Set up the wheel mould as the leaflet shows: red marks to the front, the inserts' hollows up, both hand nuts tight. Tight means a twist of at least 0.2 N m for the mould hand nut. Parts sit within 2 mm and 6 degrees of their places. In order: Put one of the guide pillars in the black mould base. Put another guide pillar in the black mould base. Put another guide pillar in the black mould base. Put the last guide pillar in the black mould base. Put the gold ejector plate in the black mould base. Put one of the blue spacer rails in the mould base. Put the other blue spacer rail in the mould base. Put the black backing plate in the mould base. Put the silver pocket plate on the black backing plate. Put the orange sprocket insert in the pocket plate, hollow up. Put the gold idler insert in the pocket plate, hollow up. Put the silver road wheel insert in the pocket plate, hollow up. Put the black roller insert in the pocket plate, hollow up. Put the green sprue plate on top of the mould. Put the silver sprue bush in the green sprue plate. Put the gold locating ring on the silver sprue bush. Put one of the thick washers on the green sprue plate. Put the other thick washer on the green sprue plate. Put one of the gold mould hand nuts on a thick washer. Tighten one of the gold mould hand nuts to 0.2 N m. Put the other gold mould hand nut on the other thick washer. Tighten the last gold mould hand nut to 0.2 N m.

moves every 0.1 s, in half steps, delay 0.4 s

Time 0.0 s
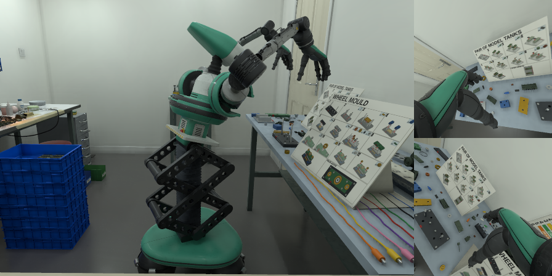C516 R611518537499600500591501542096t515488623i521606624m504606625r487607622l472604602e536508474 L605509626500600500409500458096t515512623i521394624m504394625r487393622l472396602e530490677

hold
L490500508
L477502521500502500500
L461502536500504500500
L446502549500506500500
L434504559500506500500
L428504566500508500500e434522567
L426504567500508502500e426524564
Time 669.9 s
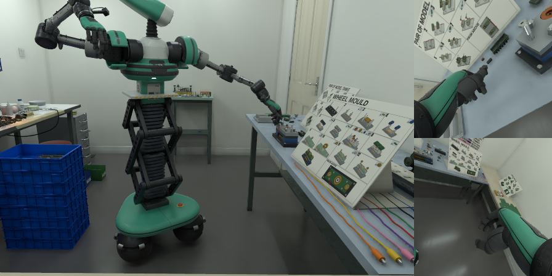C516 R395496534501600500573500432024t515527625i523566626m506567625r490540566l479539559e311476595 L597584630504597522400504502000t560407583i523444614m505428627r487444616l470449600e537520697

L506524500495500476500
L504520500495500481500
L504514500498500488500
L502510501500500496500
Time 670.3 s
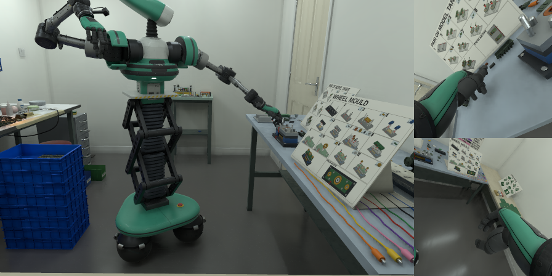C516 R395496534500600500573500432024t515527625i523566626m506567625r490540566l479539559e311476595 L600590630526595518404526501000t560407583i523444614m505428627r487444616l470449600e535523698

hold
hold
hold
hold
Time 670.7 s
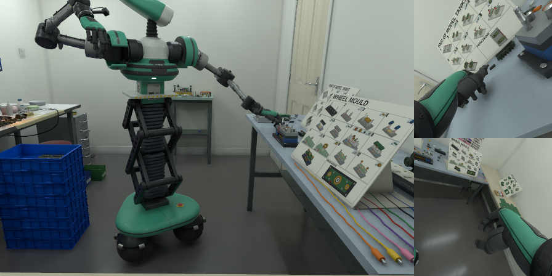C516 R395496534500600500573499432024t515527625i523566626m506567625r490540566l479539559e311476595 L601593629535593515406535500000t560407583i523444614m505428627r487444616l470449600e534526697

hold
hold
hold
L500502500
L500506500
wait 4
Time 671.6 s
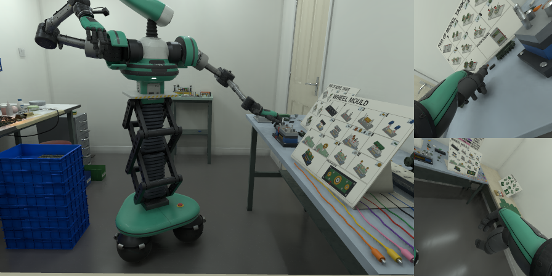C516 R395496534500600500573499432024t515527625i523566626m506567625r490540566l479539559e311476595 L601594630535592515406535500000t560407583i523444614m505428627r487444616l470449600e533527697

L500502500
hold
hold
hold
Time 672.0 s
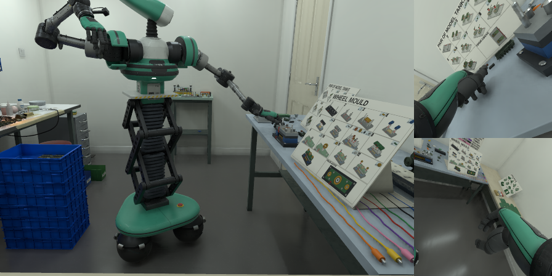C516 R395496534500600500573500432024t515527625i523566626m506567625r490540566l479539559e311476595 L601594630535592515406535500000t560407583i523444614m505428627r487444616l470449600e533527697

hold
L500502500
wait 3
L500502500
hold
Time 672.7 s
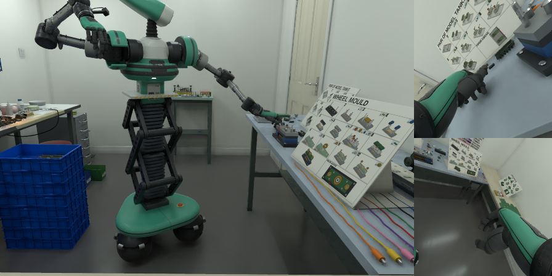C516 R395496534501600500573499432024t515527625i523566626m506567625r490540566l479539559e311476595 L602594630535592515406535500000t560407583i523444614m505428627r487444616l470449600e533527697

Lm500501500
Lm500488501
Li500498502m501487501
Lm501487501
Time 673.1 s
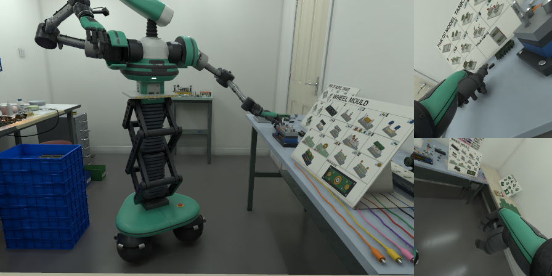C516 R395496534501600500573499432024t515527625i523566626m506567625r490540566l479539559e311476595 L602594630535592515406535500000t560407583i523444614m505428627r487444616l470449600e533527697

Lm501489499
Lm500493499
Lm499497499
Lm499500499
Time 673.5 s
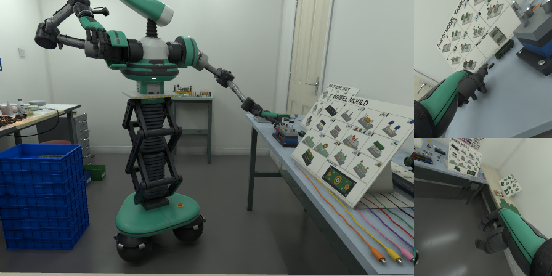C516 R395496534500600500573500432024t515527625i523566626m506567625r490540566l479539559e311476595 L601595630535592515406535500000t560407583i523442616m505417628r487444616l470449600e533527697

Lm499501498
hold
Lm500499499
hold
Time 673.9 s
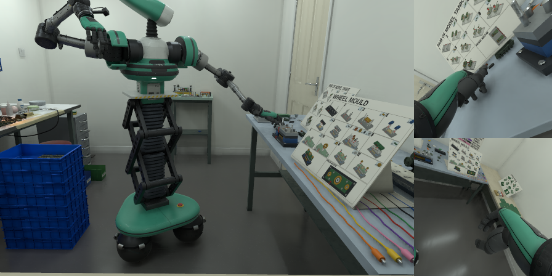C516 R395496534500600500573499432024t515527625i523566626m506567625r490540566l479539559e311476595 L602595630535592515406535500000t560407583i523442616m504410626r487444616l470449600e533527697

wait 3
L498498499
L497494497
L497486497
L497478497
L499472497
L499466497
L498460499e512472507
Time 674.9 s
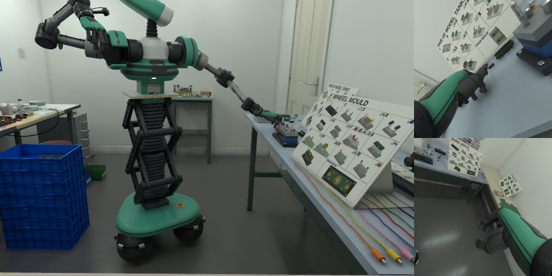C516 R395496534500600500573500432024t515527625i523566626m506567625r490540566l479539559e311476595 L601594629535592515406535500000t560407583i523442616m504409626r487444616l470449600e534527697

L500456500
L500456500
L500462500
L500470500
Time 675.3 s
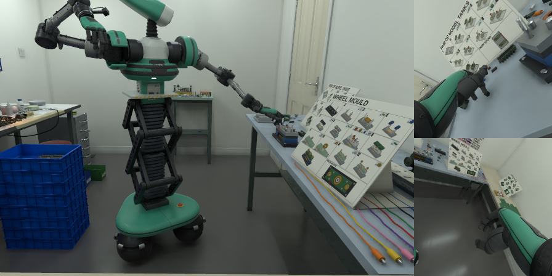C516 R395496534500600500573500432024t515527625i523566626m506567625r490540566l479539559e311476595 L601587629535592515406535501000t560407583i523442616m504409626r487444616l470449600e535523699

L500478500
hold
L502496501
hold
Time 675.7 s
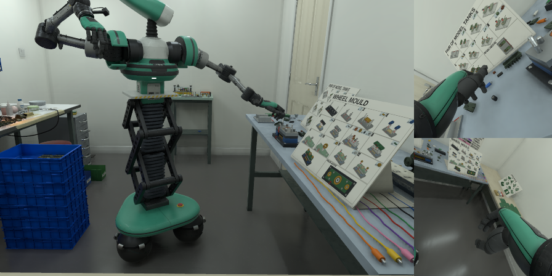C516 R395496534500600500573500432024t515527625i523566626m506567625r490540566l479539559e311476595 L601578629535592515406535500000t560407583i523442616m504409626r487444616l470449600e537518700

hold
hold
hold
hold
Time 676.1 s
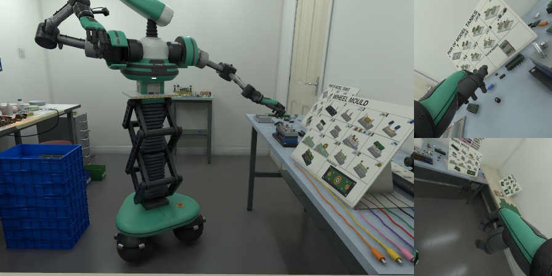C516 R395496534500600500573500432024t515527625i523566626m506567625r490540566l479539559e311476595 L601576629535592515406535501000t560407583i523442616m504409626r487444616l470449600e537517701

L500498500
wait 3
Lt502501501i500498501
Lt510517512i501488507m500498500r501504497l500501500
Lt505550532i501470511m501493500r502514484l503506496
Lt476582540i501461507m501488500r502517467l507512481
Lt450585528i500466501m502487500r502511457l507511469
Lt455558511r501503470l507505467
Lt475529498r500497484l504500482
Lt491513497r500498494l501499491
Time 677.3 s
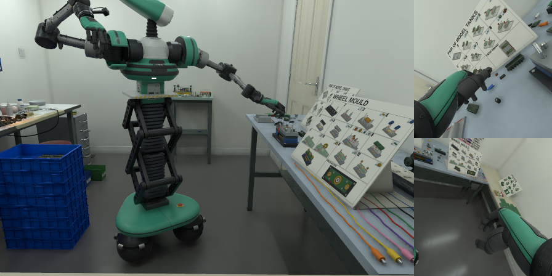C516 R395496534500600500573499432024t515527625i523566626m506567625r490540566l479539559e311476595 L601576629535592515406535501008t569436605i524421626m505405626r489454606l472453598e537517701

Lt493506498i500499500l500499496
E493501
Ll500500499 E474504
E446509
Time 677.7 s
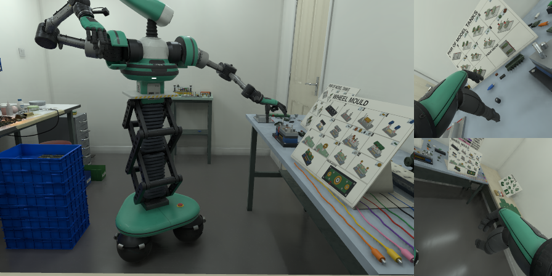C516 R395496534500600500573500432024t515527625i523566626m506567625r490540566l479539559e311476595 L601576629535592515406535501096t522508624i524395624m506394626r490460568l479462563e537517701

E414514
E385519
E362523
E348525
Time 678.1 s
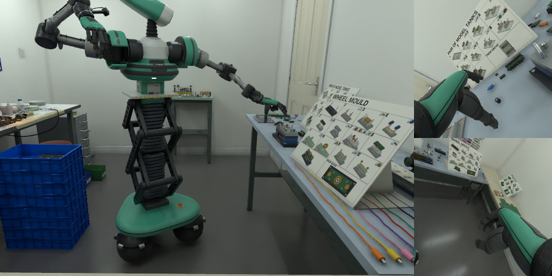C516 R395496534500600500573500432024t515527625i523566626m506567625r490540566l479539559e311476595 L601576629535592515406535501096t516513623i524394624m506394626r490460566l478461560e537517701

E344526
E351525
E367522
E391518
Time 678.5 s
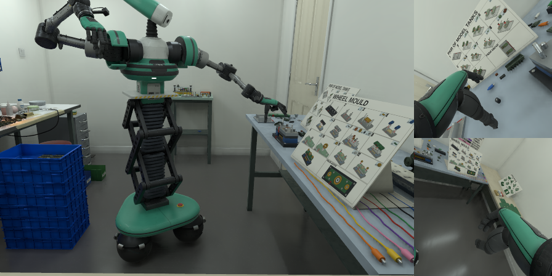C516 R395496534500600500573499432024t515527625i523566626m506567625r490540566l479539559e311476595 L601576629535592515406535501096t515513623i524394624m506394626r490460566l478461560e537517701

E423513
E456507
hold
hold
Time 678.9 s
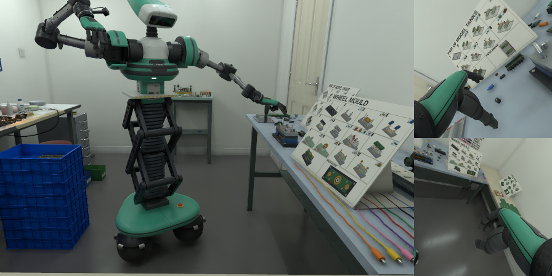C516 R395496534500600500573499432024t515527625i523566626m506567625r490540566l479539559e311476595 L601576629535592515406535501096t515513623i524394624m506394626r490460566l478461560e537517701

hold
hold
hold
hold
